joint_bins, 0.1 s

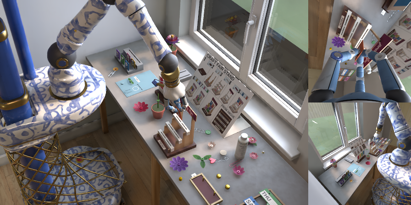R joints 17 34 -30 113 41 34 -74, 424 -294 215, 19 -4 -98, 98 -4 19, 4, tips 0 -12 147, 6 6 145, -8 6 145. Torso joints 502. Base. Camera -213 -1244 1320, 35 64 -69, 88 -48 0

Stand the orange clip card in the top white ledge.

131 132 131 126 131 126 125 0 128 128 128 128 128 128 128 128 128 128 128 128 128
